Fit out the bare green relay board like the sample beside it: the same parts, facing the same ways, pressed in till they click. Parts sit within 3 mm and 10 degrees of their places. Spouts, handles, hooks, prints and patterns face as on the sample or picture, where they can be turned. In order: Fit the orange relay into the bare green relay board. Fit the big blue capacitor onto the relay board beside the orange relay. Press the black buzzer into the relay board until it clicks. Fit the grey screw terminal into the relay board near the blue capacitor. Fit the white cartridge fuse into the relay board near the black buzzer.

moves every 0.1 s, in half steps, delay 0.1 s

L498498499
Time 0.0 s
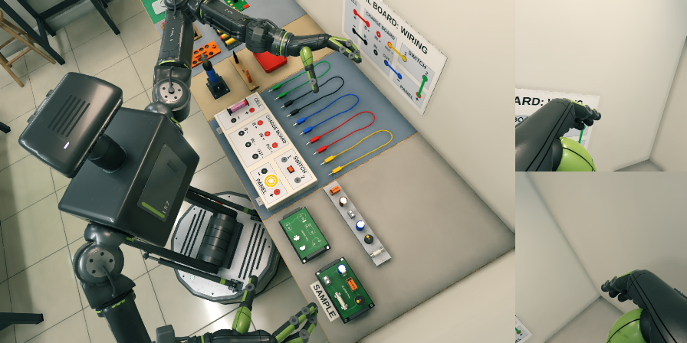C563 R479656261545539581589487457096t515488623i521606624m504606625r487607622l472604602e400707215 L512666387549546426414541469096t515512623i521394624m504394625r487393622l472396602e410659464

Lm500502500
R498498499 Li498500500m500519499r500511501l500502501
Li496500500m500544485r500542494l502524507
R499498497 Li495500500m502555462r502564467l506554496
Lm502541456r503551448l507561468
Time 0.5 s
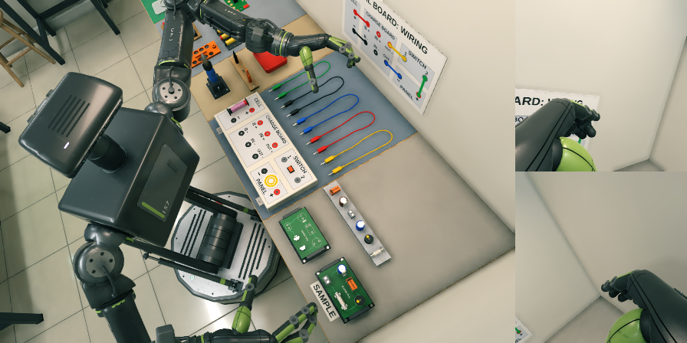C563 R479656261545539581589487457096t515488623i521606624m504606625r487607622l472604602e400706214 L512666387549546426414541469086t515512623i518395624m504427618r487422620l473410608e410659464

Li498500500m502518469l505539455
Lr501504479l501511465
Lm500501493l500499483
Lr500500495
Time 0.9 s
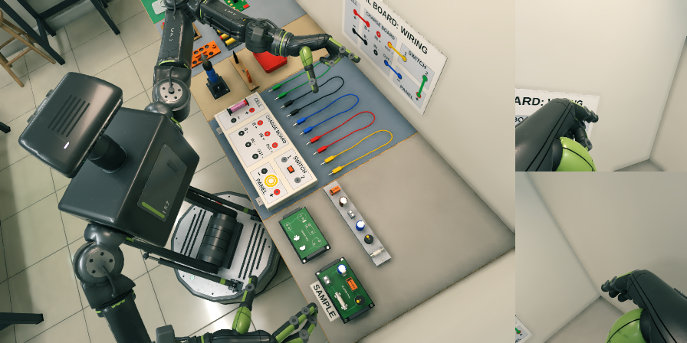C563 R479656261545539581589487457096t515488623i521606624m504606625r487607622l472604602e400706214 L512666387549546426414541469072t515512623i516395624m506456579r490461571l478461564e410659464

R500496500 L501494498l501500497
R500486500e500488500 L501486498e502488501
R498472499e499474502 L500474500e500474500
R499460497e497462501 L498460499e500460500
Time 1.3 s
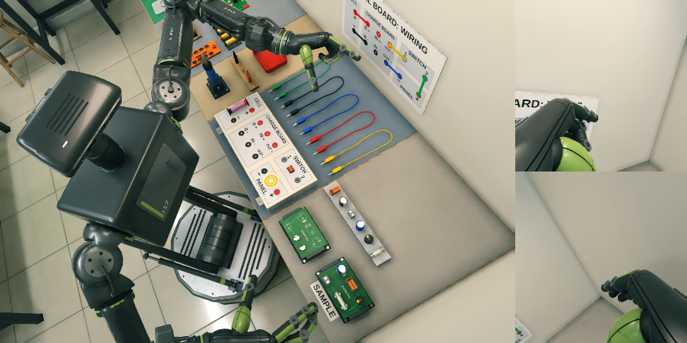C563 R479654261545539581589488457096t515488623i521606624m504606625r487607622l472604602e401705214 L512664387549546426414541469072t515512623i516395624m506457575r490460567l479461560e411658464

R499454497e501454498 L498452499e500454500
R498446499e505448498 L499444497e500452500
R500448500e505452498 L500448500e500454500
R500456500e501458498 L500454500e500458500
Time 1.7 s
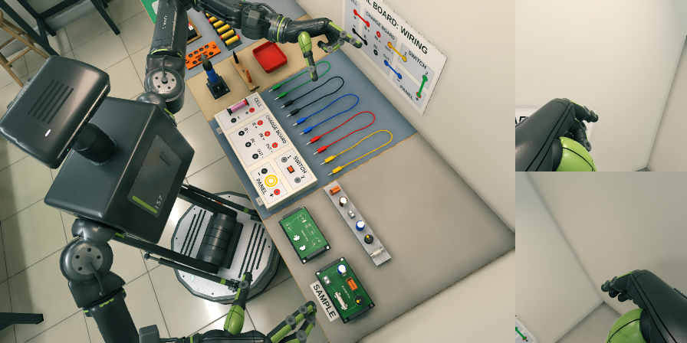C563 R479643261545539581589487457096t515488623i521606624m504606625r487607622l472604602e401695214 L512653387549546426414541469072t515512623i516395624m506457575r490460567l479461560e410648464

R498458499e500460500 L498458499e500460500
R498458499e500460500 L498458499e500458500
R498458499e500460500 L498458499e500458500
R499460497e500462500 L498460499e500460500
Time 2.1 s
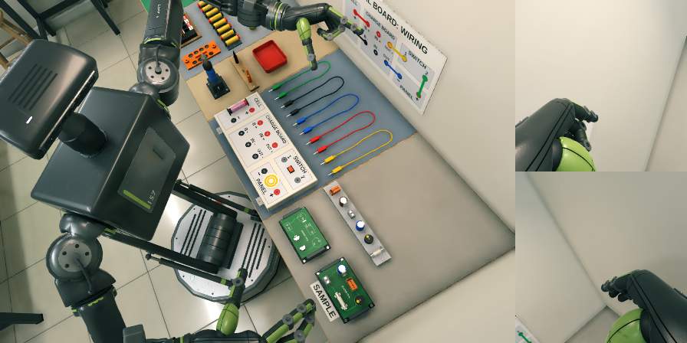C563 R480634261545539581589487457096t515488623i521606624m504606625r487607622l472604602e402686214 L512644387549546426414541469072t515512623i516395624m506457575r490460567l479461560e410639464

R498460499e500462500 L498460499e500462500
R498462499e497464501 L498462499e502464501
R498458499e497460501 L498458499e502460501
R498456499e498458499 L499454497e502456501
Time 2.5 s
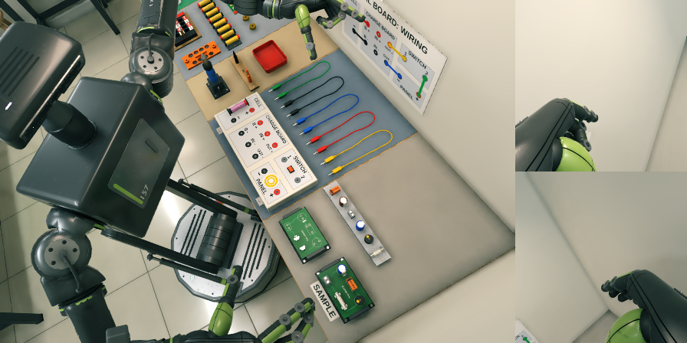C563 R480625261545539581589488457096t515488623i521606624m504606625r487607622l472604602e401677214 L512636387549546426414541469072t515512623i516395624m506457575r490460567l479461560e410631464

R498462499e497462501 L498458499e500460500
R498474499e492472503 L498472499e500468500
R498484499 L498484499
hold
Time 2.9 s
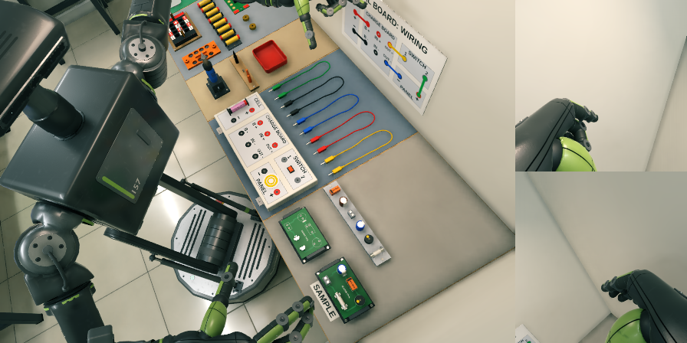C563 R480618261545539581589487457096t515488623i521606624m504606625r487607622l472604602e401669214 L513628387549546426414541469072t515512623i516395624m506457575r490460567l479461560e410622464

hold
hold
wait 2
L498500499
L502504496502500501500
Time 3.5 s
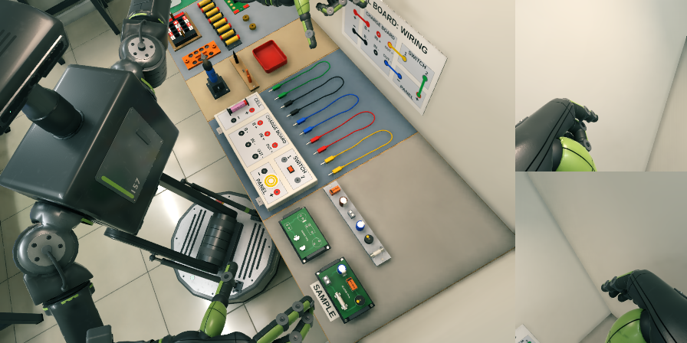C563 R480618261545539581589488457096t515488623i521606624m504606625r487607622l472604602e401668214 L513628387549546426414541469072t515512623i516395624m506457575r490460567l479461560e410621464

L506510490504500502500
L511518483507498503500
L518528477509498504500
L523536471512498503500
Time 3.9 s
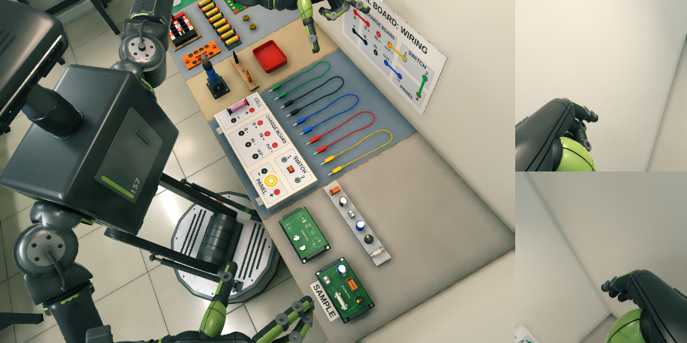C563 R480618261545539581589488457096t515488623i521606624m504606625r487607622l472604602e401668214 L514631385548549428414541470072t515512623i516395624m506457575r490460567l479461560e414622463

L525544465513496505500
L525550461513496505500
L525556456515496506500
L523564451517494507500
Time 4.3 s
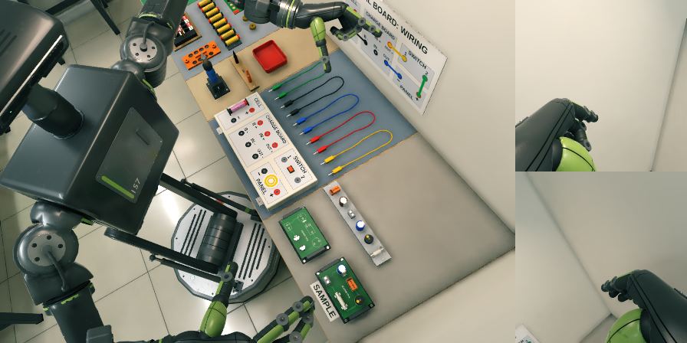C563 R480618261545539581589488457096t515488623i521606624m504606625r487607622l472604602e401668214 L520641378548557433413540472072t515512623i516395624m506457575r490460567l479461560e427629462

L519568449514492508500
L513570449513492510500e569568460
R496498500 L506574448514490512500e566580452
L501580451514488514500e558588444
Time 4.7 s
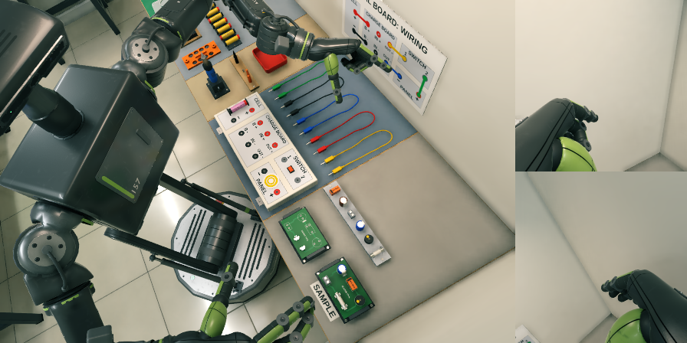C563 R480618261545539581589488457096t515488623i521606624m504606625r487607622l472604602e401668214 L525657368547567442412537472072t515512623i516395624m506457575r490460567l479461560e443641455

L495576450512488514500e547590439
L485576453511488515500e536592435
L477576456510488517500e524592432
L469574461510488522500e514588430
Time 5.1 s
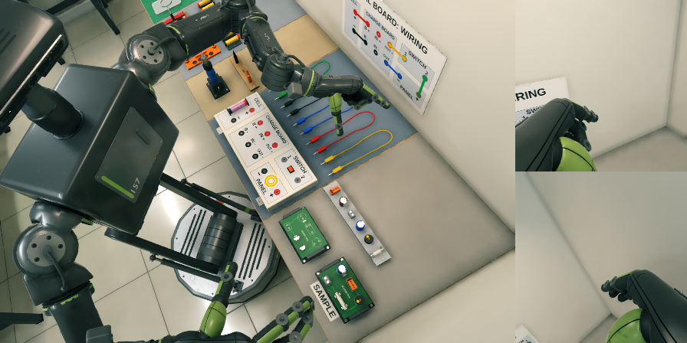C563 R480618261545539581589487457096t515488623i521606624m504606625r487607622l472604602e400668214 L525675358543577453410530467072t515512623i516395624m506457575r490460567l479461560e454660442

L465568466510486524500e505582431
L461564469508488523500e498574432
L457560473508488523500e490568437
L457552478507488520500e485558442
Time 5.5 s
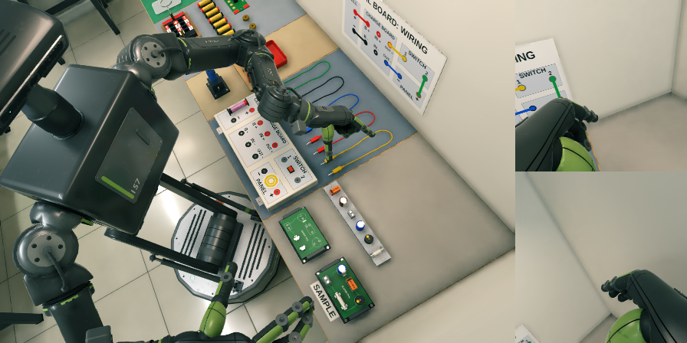C563 R480618261545539581589488457096t515488623i521606624m504606625r487607622l472604602e400668214 L517691350533587462410517460072t515512623i516395624m506457575r490460567l479461560e455679427

L458544480507490520500e483550447
L462536486506492518500e483542454
L468528489505494515500e485532463
L473520491502496512500e487522473
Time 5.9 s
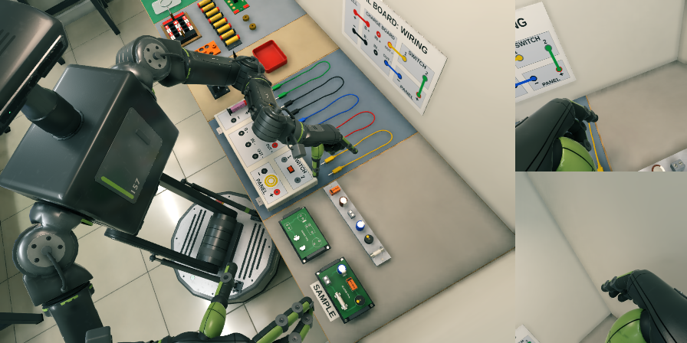C563 R480618261545539581589488457096t515488623i521606624m504606625r487607622l472604602e400668214 L508702346522592468412505454072t515512623i516395624m506457575r490460567l479461560e451690415

L483512495501498507500e492514484
hold
hold
hold
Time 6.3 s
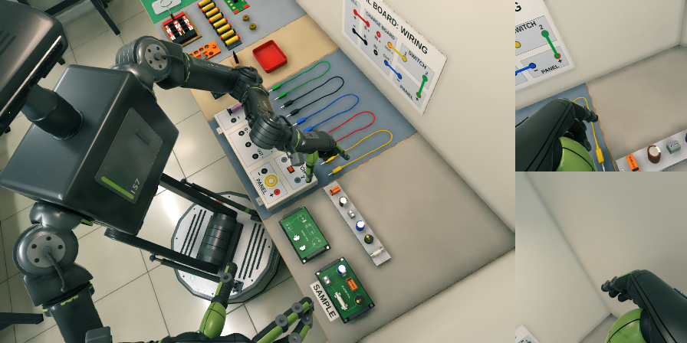C563 R480618261545539581589488457096t515488623i521606624m504606625r487607622l472604602e400668214 L504706344517594470412500452072t515512623i516395624m506457575r490460567l479461560e449693411

hold
L497498503
L497496503
hold
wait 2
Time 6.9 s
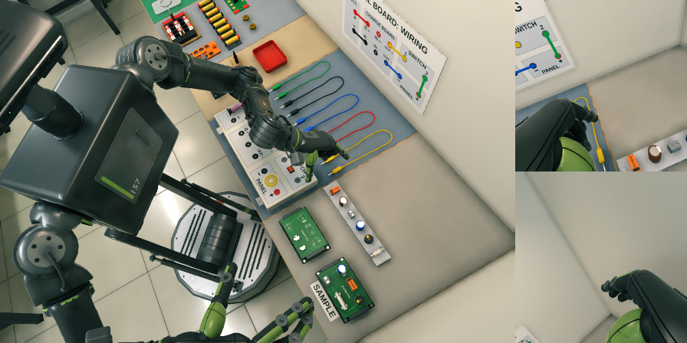C563 R480618261545539581589488457096t515488623i521606624m504606625r487607622l472604602e400668214 L504705345517594470412500452072t515512623i516395624m506457575r490460567l479461560e449693412

L500504500t500489501i500511501
L501512498
L502520494t500486501i500513501
L504524491t500489500
L504528491t500494500i500506500
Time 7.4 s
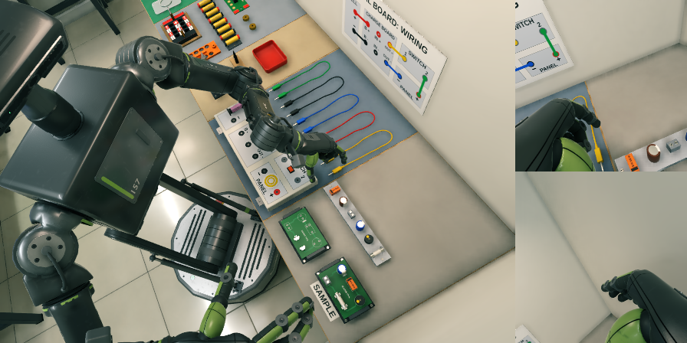C563 R480618261545539581589488457096t515488623i521606624m504606625r487607622l472604602e400668214 L505708344517594470412500452055t515501624i516406625m506457575r490460567l479461560e449694411

L504532491499502502500t500495500i500505500
L504530491t500497500i500502500m500500499
L506526492t500490500i500508500m500500498r500499498l500500498
L503520493t500497500i500504500m500500499r500499499l500500499
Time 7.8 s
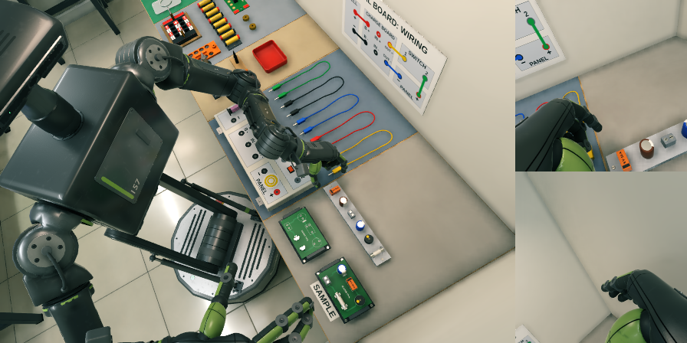C563 R480618261545539581589488457096t515488623i521606624m504606625r487607622l472604602e400668214 L506715341515594470412499453043t515493624i516413625m506457575r490460567l479461560e447696410

L500514496t500501500i499500500
L501506498m500500501r500500501l500500501
Lt500503500
Li500499500
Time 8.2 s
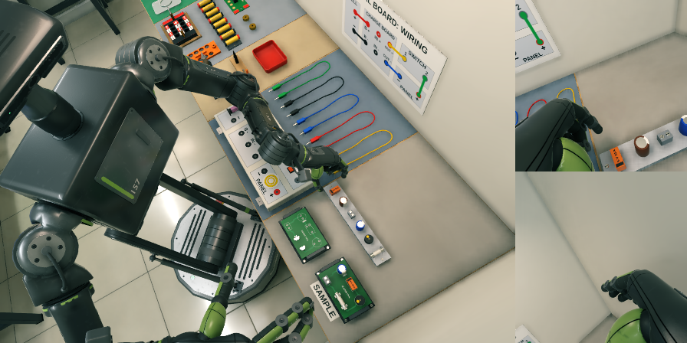C563 R480618261545539581589488457096t515488623i521606624m504606625r487607622l472604602e400668214 L507719340515594470412499453040t515491624i515415626m506457574r490460566l479461559e446697409

hold
L499500502t500495500i500505500
L500510500501500498500t500495500
L501522498
L504528495500502500500t500497500i500505500
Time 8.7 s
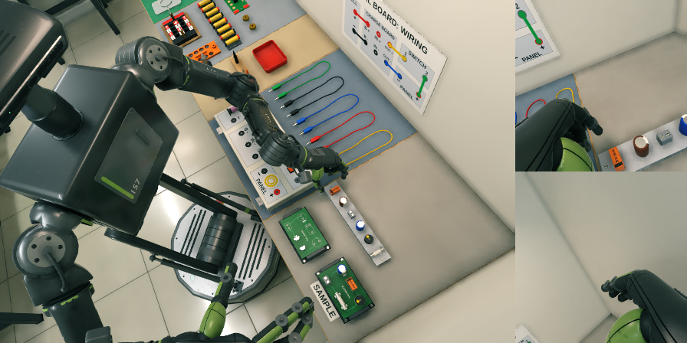C563 R480618261545539581589488457096t515488623i521606624m504606625r487607622l472604602e400668214 L507720340516594470412500453036t515488624i515419626m506457574r490460566l479461560e446697409

L504530495500502500500t500497500i500505500
L502526494t500497500i500505500
L500520496t500496500i500506500e501500498
L501512498t500496500i500506500
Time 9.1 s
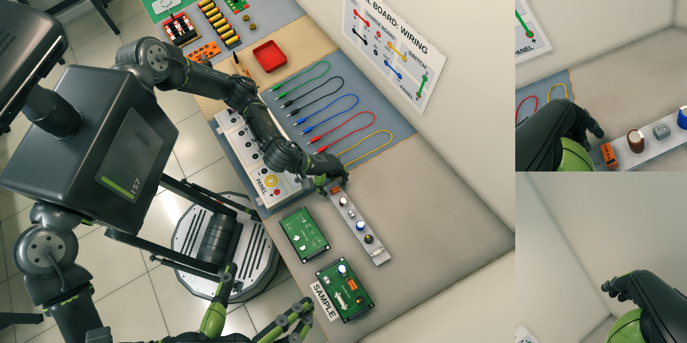C563 R480618261545539581589488457096t515488623i521606624m504606625r487607622l472604602e400668214 L508727338516594470411500453030t515485624i515424626m506457574r490460566l479461560e444698408

L502506501t500496500i500506500
Lt500496500i500506500
Lt500496500i500506500
L497498501t500496500i500506500
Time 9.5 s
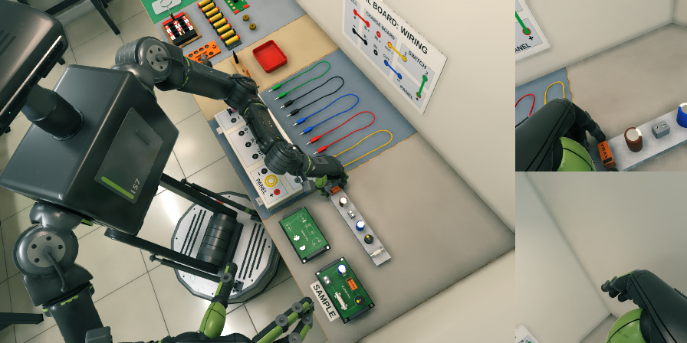C563 R480618261545539581589488457096t515488623i521606624m504606625r487607622l472604602e400668214 L509728338516594470411500453022t515480625i515431626m506457574r490460566l479461560e445698408

Lt500495500i500506500
Lt500495500i501506500
Lt500495500i500501500
Lt500497499i501506498
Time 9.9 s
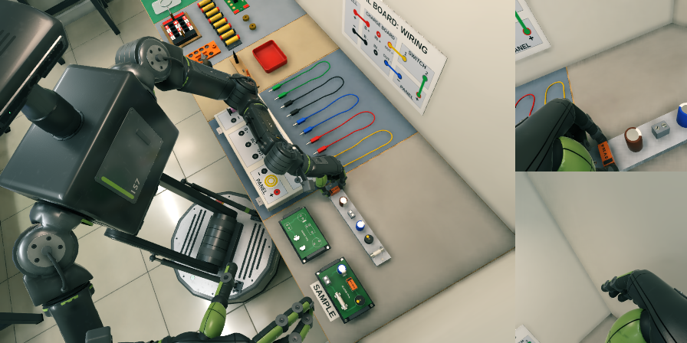C563 R480618261545539581589488457096t515488623i521606624m504606625r487607622l472604602e400668214 L509728338516594470412500453015t515476625i515435626m506457574r490460566l479461560e444698408

Lt500491498i501513496m500500498r500500498l500500498
Lt501485496i503519494m500500497r500500497
L497494501t502482495i503519494m500500497l501500497
L497490501m500500497r500500497
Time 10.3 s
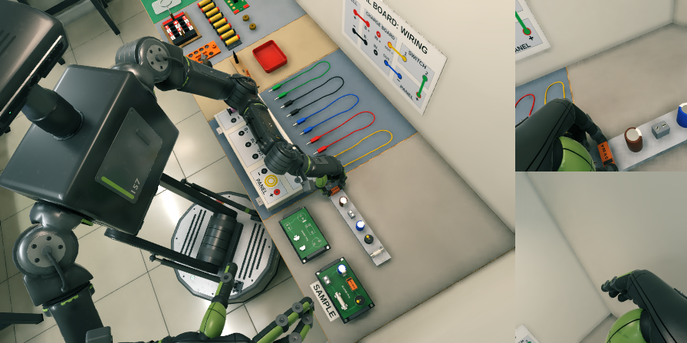C563 R480618261545539581589488457096t515488623i521606624m504606625r487607622l472604602e400668214 L509728338516594470412500453014t515475624i516436626m506456572r490460564l479461558e444698408

L497482501m500500497r500500497l501499497
L497478501m500500497r500500497
L498480499501506498500m500500497r500500497l500500498
L499484497501514498500m500500497r500500497l500500498
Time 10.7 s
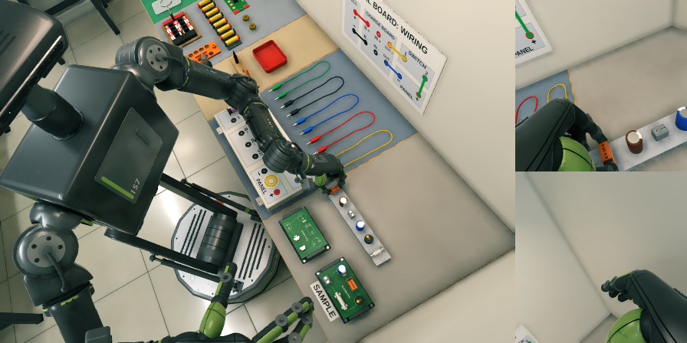C563 R479618261545538581589488457096t515488623i521606624m504606625r487607622l472604602e400668214 L508725338516594470411500454014t515474624i516436626m506456569r490460561l479460555e445698408

L497486497501524498500
L494486493501534498500m500500497r500499498l500499498
L489486489501538498500
L488488486499538497500
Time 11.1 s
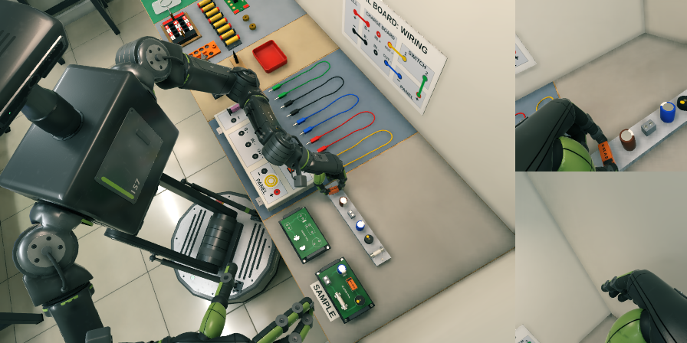C563 R480618261545539581589488457096t515488623i521606624m504606625r487607622l472604602e400668214 L507722336511594468404502473014t515474624i516436626m506456565r491459558l479460552e446695412

L486488481499538497500m500499498r499499499l500499499
L485488479501538498500e515478521
L482488475499538497500e516478518
L481488473499538497500r500499499
